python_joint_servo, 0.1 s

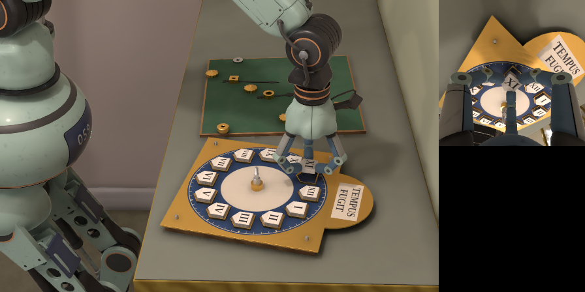R joints 16 46 77 3 51 68, 562 -164 38, -1 0 -100, 8 -100 -1, 27, tips 0 -22 132, 18 10 132, -20 10 132. Torso joints 287. Base. Camera 597 -1147 781, -16 80 -57, 99 16 -5
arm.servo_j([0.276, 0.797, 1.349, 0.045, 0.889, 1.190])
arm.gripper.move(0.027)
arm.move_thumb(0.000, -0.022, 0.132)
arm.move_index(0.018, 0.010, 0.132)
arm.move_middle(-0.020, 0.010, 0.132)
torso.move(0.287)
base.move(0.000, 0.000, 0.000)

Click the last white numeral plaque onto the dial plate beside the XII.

arm.servo_j([0.283, 0.801, 1.352, 0.044, 0.878, 1.244])
arm.gripper.move(0.012)
arm.move_thumb(0.000, -0.017, 0.129)
arm.move_index(0.007, 0.006, 0.124)
arm.move_middle(-0.010, 0.005, 0.126)
